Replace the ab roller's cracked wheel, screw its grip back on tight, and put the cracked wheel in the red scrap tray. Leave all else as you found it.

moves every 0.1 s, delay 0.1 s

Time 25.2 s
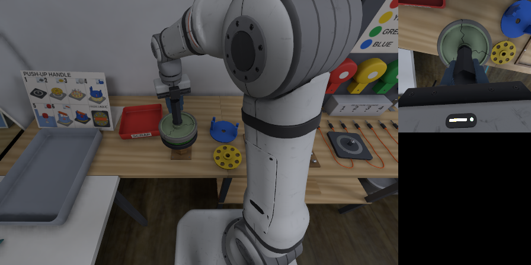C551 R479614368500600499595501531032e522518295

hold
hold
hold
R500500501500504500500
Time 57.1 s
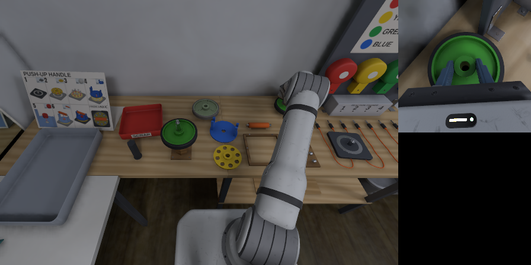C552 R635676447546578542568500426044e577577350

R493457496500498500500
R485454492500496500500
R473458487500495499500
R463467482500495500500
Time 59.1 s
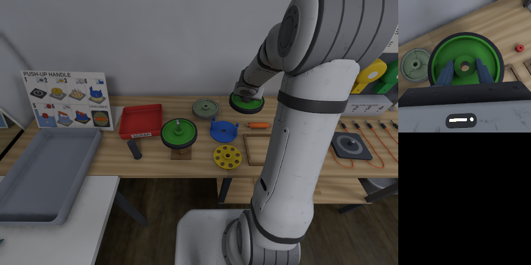C552 R554631407523578558593500464044e540521305

R452486476500492500500
R452486477500491500500
R452486477500492501500
R452486477500492501500
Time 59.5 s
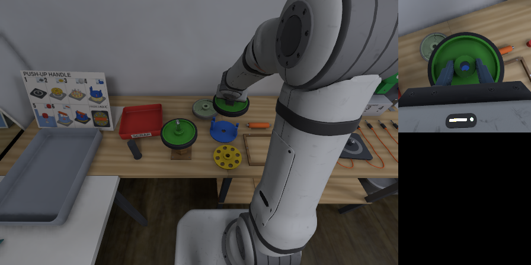C551 R531625396515578561597499477044e534516290

R451486477500492500500
R451486476500492500500
R452485477500493500500
R452485477500493501500
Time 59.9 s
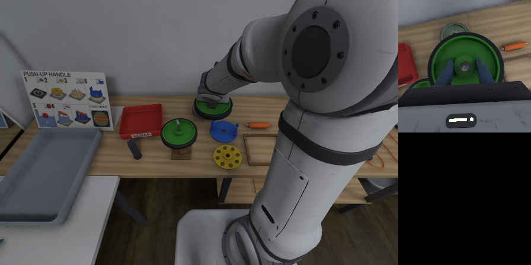C552 R511618385508578562599499488044e532514280

R452486477500494501500
R452487477500494500500
R453491477500494500500
R457496479500495501500
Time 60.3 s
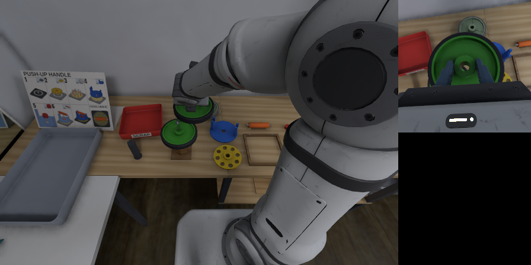C551 R493613377503578563600499496044e532513276

R469504486500496501500
R482510492
R493508497
R498502499
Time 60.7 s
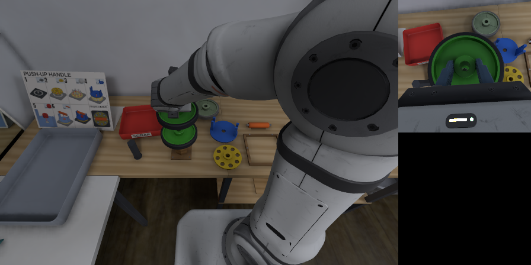C552 R479615370499578563600500501044e529513276

hold
R500499500
hold
hold
R500507500
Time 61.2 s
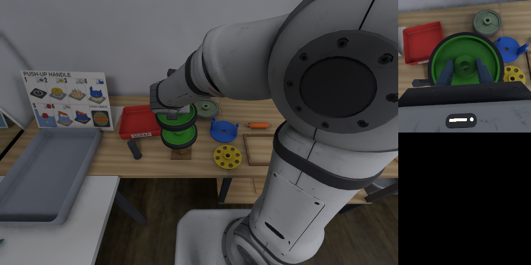C552 R479615370499578563600500501044e529513276

R500514500
R499518500
R500518499
R500517499
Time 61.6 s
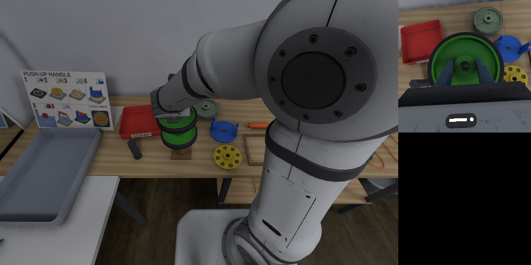C552 R479621370499578563600500501044e526514279

R500517500
R500517500
R500517499
R500515499
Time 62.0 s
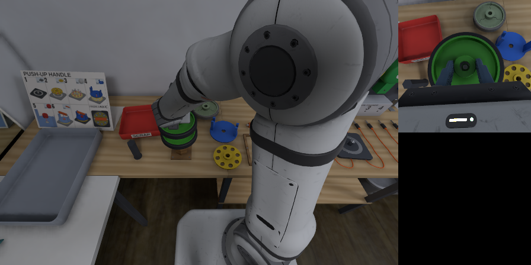C552 R479628370499578563600500501044e522516284

R500512499
R500507499499499500500
hold
hold
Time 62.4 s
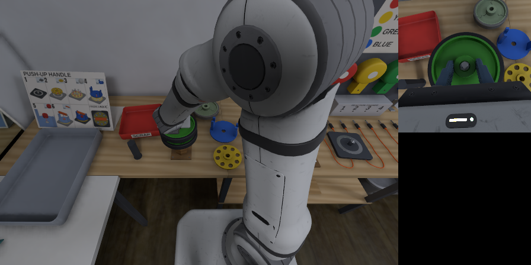C551 R479634370499578563600500502044e519517287

hold
R500501499499500500517
hold
hold
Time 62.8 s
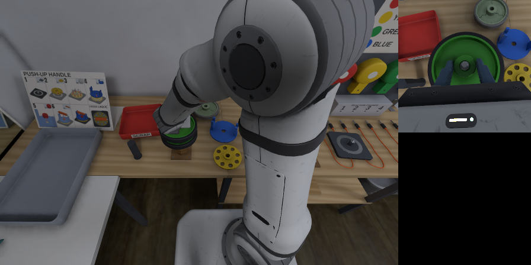C551 R479634370499578563600500502051e519517287

hold
hold
hold
hold
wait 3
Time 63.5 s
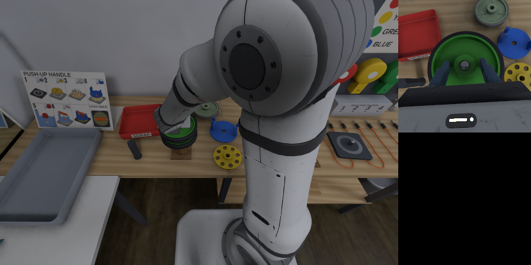C551 R479634370499578562600500502061e519517287

R500501501
hold
hold
hold
R500485500
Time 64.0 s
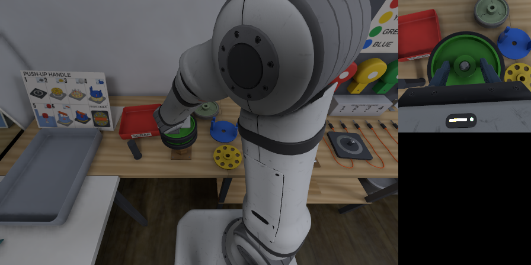C551 R479634370499578562600500502061e519517288

R498471500
R485467497497498499500
R468474496492495497500
R453490495488492497500
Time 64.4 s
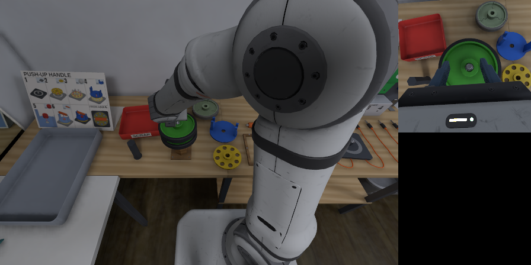C551 R472622369498581558600498505061e522515282

R446503492486490497500
R446509491485490496500
R448511492484489496500
R451515493484489496500
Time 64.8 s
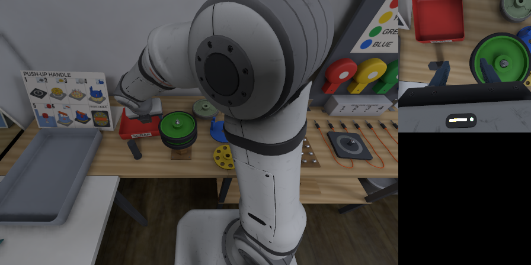C551 R452624366497591541598495518061e514518288

R454520493484489497500
R458529492484489497500
R463537493484490497500
R473545494485491496500
